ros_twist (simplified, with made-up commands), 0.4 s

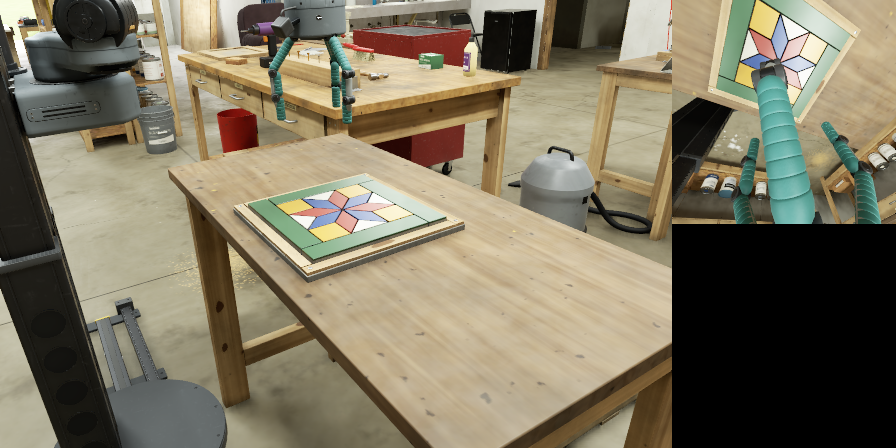R 422 -300 228, 1 0 -100, 93 -37 1, 128. Base. Camera -8 -1116 451, 44 79 -43, 87 -50 -4

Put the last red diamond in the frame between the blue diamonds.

twist: {linear: {x: -0.001, y: 0.001, z: 0.010}, angular: {x: 0.00, y: 0.00, z: 0.00}}
gripper: {position: 0.128}
cmd_vel: {linear: {x: 0.000, y: 0.000}, angular: {z: 0.000}}
